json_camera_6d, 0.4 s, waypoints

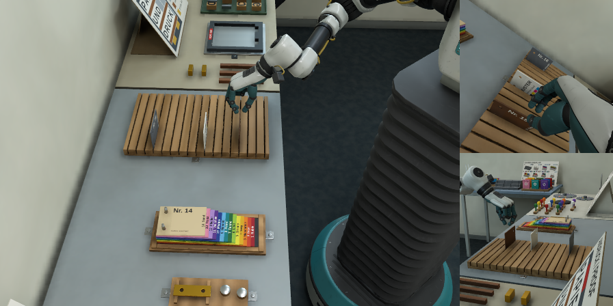R 32 -136 1367, -7 74 66, -100 -7 -2, 9, tips 15 35 124, 24 59 126, 6 59 125, -10 40 66, -21 39 59. Base. Camera 1853, 0 -68 -74
{"arm": {"position": [0.032, -0.136, 1.367], "rotation": [-0.031, 0.664, -0.747, -0.997, -0.074, -0.024], "gripper": 0.009, "thumb": [0.015, 0.035, 0.124], "index": [0.024, 0.059, 0.126], "middle": [0.006, 0.059, 0.125], "ring": [-0.010, 0.040, 0.066], "little": [-0.021, 0.039, 0.059]}, "base": [0.000, 0.000, 0.000]}

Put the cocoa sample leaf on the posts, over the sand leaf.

{"arm": {"position": [0.031, -0.106, 1.395], "rotation": [-0.032, 0.664, -0.747, -0.997, -0.073, -0.023], "gripper": 0.009, "thumb": [0.016, 0.035, 0.124], "index": [0.024, 0.060, 0.126], "middle": [0.006, 0.059, 0.126], "ring": [-0.010, 0.040, 0.066], "little": [-0.022, 0.039, 0.059]}, "base": [0.000, 0.000, 0.000]}
